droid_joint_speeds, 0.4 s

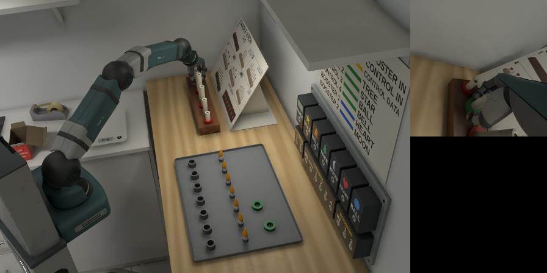R joints -15 57 51 37 1, 790 211 66, -4 0 -100, 97 25 -4, 29, tips 16 23 124, 24 68 126, 6 67 125. Torso joints 568. Base. Camera -260 -1078 1131, 49 59 -64, 73 -68 -7

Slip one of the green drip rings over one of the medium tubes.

[0.00, 0.02, 0.02, -0.03, 0.00, 0.63, -0.002, -0.029, 0.004, 0.000, 0.017, 0.001, 0.000, 0.017, 0.003, 0.000, 0.000, 0.000, 0.000]
